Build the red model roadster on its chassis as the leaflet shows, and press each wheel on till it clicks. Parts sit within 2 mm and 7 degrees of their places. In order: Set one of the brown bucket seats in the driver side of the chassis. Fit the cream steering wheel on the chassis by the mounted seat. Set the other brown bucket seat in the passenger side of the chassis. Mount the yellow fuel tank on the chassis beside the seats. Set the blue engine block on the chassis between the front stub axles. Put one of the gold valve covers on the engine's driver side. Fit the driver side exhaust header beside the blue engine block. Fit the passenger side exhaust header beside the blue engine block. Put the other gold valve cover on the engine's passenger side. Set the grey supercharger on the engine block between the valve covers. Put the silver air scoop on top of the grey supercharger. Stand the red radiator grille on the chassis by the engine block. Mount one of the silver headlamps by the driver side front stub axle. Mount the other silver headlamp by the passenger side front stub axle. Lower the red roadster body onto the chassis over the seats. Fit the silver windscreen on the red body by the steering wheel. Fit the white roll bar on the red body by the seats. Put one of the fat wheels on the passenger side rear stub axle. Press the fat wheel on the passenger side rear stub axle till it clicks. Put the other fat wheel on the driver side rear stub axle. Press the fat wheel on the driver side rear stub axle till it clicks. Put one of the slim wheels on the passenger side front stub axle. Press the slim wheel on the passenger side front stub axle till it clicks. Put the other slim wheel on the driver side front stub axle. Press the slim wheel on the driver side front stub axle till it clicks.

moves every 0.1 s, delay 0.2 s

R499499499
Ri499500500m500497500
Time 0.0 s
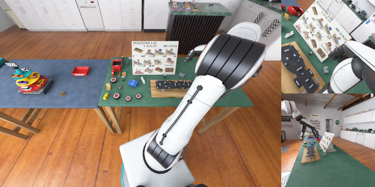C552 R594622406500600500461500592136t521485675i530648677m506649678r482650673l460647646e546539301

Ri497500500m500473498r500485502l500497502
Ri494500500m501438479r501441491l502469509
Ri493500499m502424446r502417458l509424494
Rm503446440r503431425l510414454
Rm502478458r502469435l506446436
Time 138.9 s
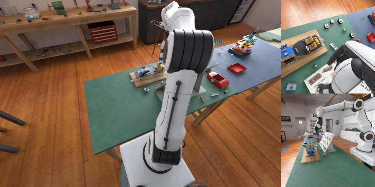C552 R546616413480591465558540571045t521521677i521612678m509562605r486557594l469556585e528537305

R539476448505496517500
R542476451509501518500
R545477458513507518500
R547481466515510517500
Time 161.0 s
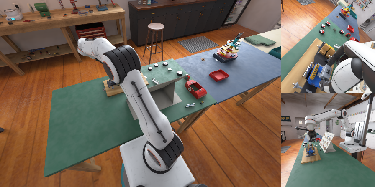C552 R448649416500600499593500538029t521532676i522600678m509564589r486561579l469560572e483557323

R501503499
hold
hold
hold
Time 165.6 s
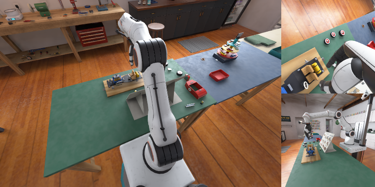C552 R494634436484591462561539569026t521533676i522600678m509562605r486557593l470555584e512556334

R560506524507481511500t500499500i500501500m500500501r500500501l500500501
R559509523510482509500i499504501
R559512523513483506500
R557516521515485503500
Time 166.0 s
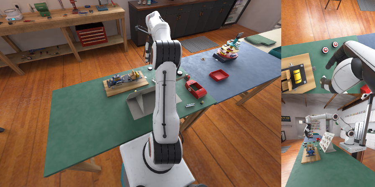C552 R521636447481590461530543585020t522538676i522596677m509561604r486557593l469555584e527560339

R556519520516487501500
R554524519517490498500
R551528518517492495500
R547533517515494494500
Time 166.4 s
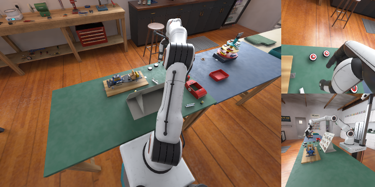C552 R546644457485596476507525596026t522533676i522599678m509562606r486557594l469555585e538563340

R542537515513496493500
R533538512511497493500
R523535508508498494500
R511528504505499496500
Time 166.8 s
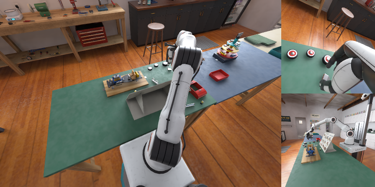C552 R567659466495600494498506600026t522533676i522599678m509562606r486557594l469555585e545568342

R504520501504500498500
R499509500
R498503499
R498499499
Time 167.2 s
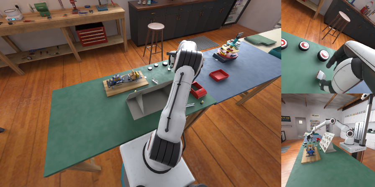C552 R572669468500600500497500600026t522533676i522599678m509562606r486557594l469555585e547570343

hold
hold
hold
R498499498
R497499498
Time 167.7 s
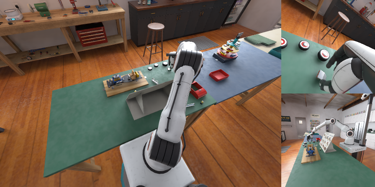C552 R572670468500600501497499600026t522533676i522599678m509562606r486557594l469555585e547570343

hold
hold
hold
R500507499
R500515499499500499500
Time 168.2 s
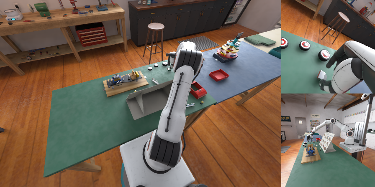C552 R571670468500600501497499600026t522533676i522599678m509562606r486557594l469555585e546570343

R499518499
R499512499t500503500i500497500
R500507498t500505500i500495500
R500504499
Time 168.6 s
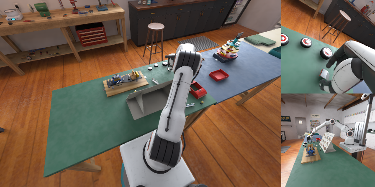C552 R571676468501600500497500600026t522533676i522599678m509562606r486557594l469555585e547573345

Rt500504500i500495500
Rt500503500i500495500
Ri500495500
Rt500503500i500495500
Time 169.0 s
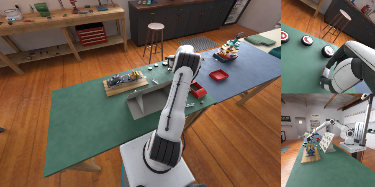C552 R572678468501600500497500600017t522539676i522593678m509562606r486557594l469555585e547573345

Rt499503500i500494500
Rt499500500i500498499
Rt500506499i501493498m500500498r500500498l501500498
Rt502513497i502487496m500499495r500500496l501501496
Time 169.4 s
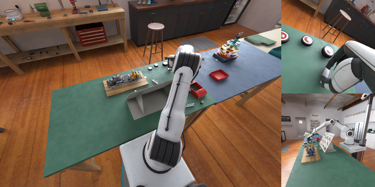C552 R572678468501600500497500600014t521540677i522589679m509562606r486557594l469555585e547573345

R499497498t502518495i502484495r500500496
R495485497m500500495r500500496l501501496
R489472495500499500500t501518495i502483495m500500495r500500496l501501496
R477465490500498500500r500500496
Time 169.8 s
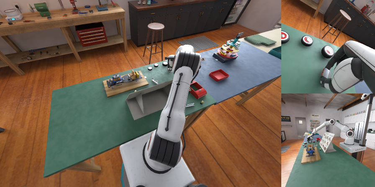C552 R571677468501600500497500600012t522541676i522588678m509561601r486557590l470556581e546572344

R465465484500498500500t502517496m500500496r500501496l500501497
R458469481500497500500m500500496r500501496l500501497
R455473480499496500500
R453478480499496501500t502518495m500500496r500501496l500501497
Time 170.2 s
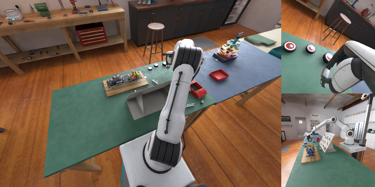C552 R558662463501600501494499600012t521541676i522587678m509562595r486558585l470558576e540559336

R452480480499496501500
R452483479499495500500m500501497r499501497l500501498
R451484479499495500500
R451486478499495501500m500502498r499502499l500501499
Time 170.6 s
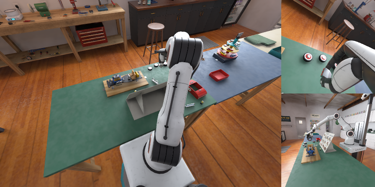C552 R537653454501600501488499599012t522541676i522588678m509562591r486558581l469559573e531549327

R450487478499495501500
R450489478499495501500
R450490479499495501500
R450492479499495501500
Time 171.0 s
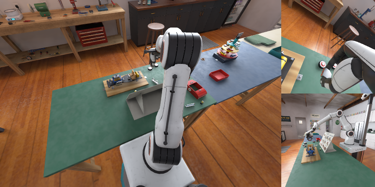C552 R518648446501600501481499598013t522541676i522588678m509564589r485560580l469560572e524543318

R449492478499495500500
R450493478499495500500
R450493478500495501500
R450494478500495501500
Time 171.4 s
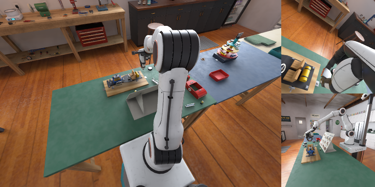C552 R494645436501600501474500596013t522541676i522588678m509564589r485560580l469560572e518539311

R450495478499496501500
R450496478499496501500
R451497478500496501500
R453497480500496501500
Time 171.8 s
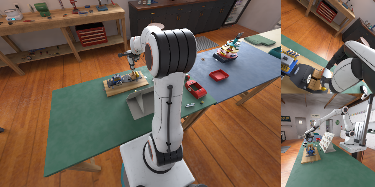C552 R475643428501600501468500595013t522541676i522588678m509564589r485560580l469560572e513538306

R456498481499497501500
R463500484499498501500
R471501487500498501500
R479503490
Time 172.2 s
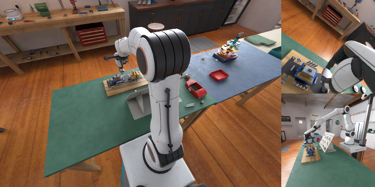C552 R453643419501600501463500593013t522541676i522588678m509564589r485560580l469560572e509537304

R487505493
R494505496
R500504498
R501502499
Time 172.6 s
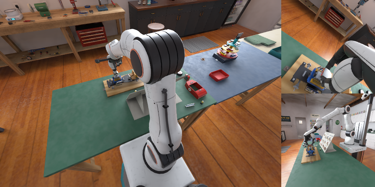C552 R446645416501600501462500593013t522541676i522588678m509564589r485560580l469560572e507538304

R501501500
hold
hold
hold
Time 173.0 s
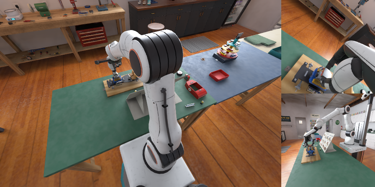C552 R446646416500600501462500593013t522541676i522588678m509564589r485560580l469560572e507538305

hold
hold
R503499499
R504499499
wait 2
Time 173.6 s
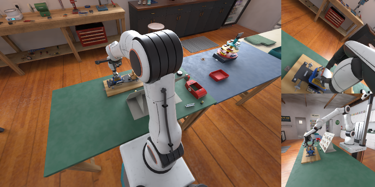C552 R446646416500600501462499593013t522541676i522588678m509564589r485560580l469560572e507538305

hold
R500499499500499499500
R499500499500499498500
R499502499
R500503499
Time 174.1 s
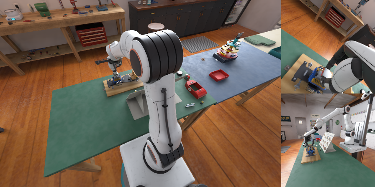C552 R446646416501600501462500592013t522541676i522588678m509564589r485560580l469560572e507538305

R501503499
R501503499
R501504499
R501504499
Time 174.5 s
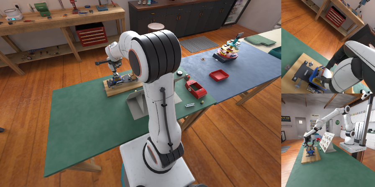C552 R446648416502600500462500592013t522541676i522588678m509564589r485560580l469560572e506539306

R501503499
R501503499
hold
hold
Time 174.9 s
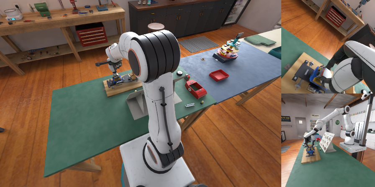C552 R446649417502600501462500592013t521542676i522588678m509564589r485560580l469560572e506539306

R502500499t501511497i502489497
R502498498t500503499i500497499
Rt500499500i500501500
R501498499t500499500i500501500
Rt500498500i500501500
Rt500498500i500502500
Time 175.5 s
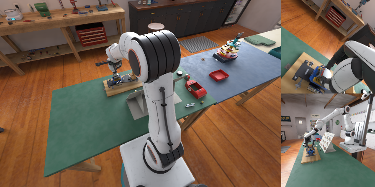C552 R446649416502600501462500592016t521540676i522590678m509564589r485560580l469560572e506539306

Rt500493500i499509500m500500503r500499502l500499502
Rt500493500i499510500m500501506r501496505l501497507
Rt500496500m500499507r500498508l501498505
R501498499i500502499m500495508l501498507
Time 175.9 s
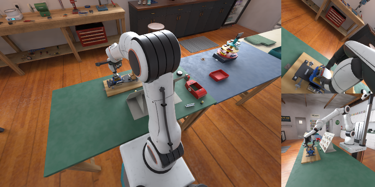C552 R446649416502600501462500592023t521535676i521595678m509564591r486559581l468559574e506539306

R503489499500499500500m499498509r500500504l501498505
R507478500t500499500i500501500m499500507r500500503l501498504
R521471502t500495500i500505500m499502505r500500503l501500502
R537472504m500501503r500500503l501500502
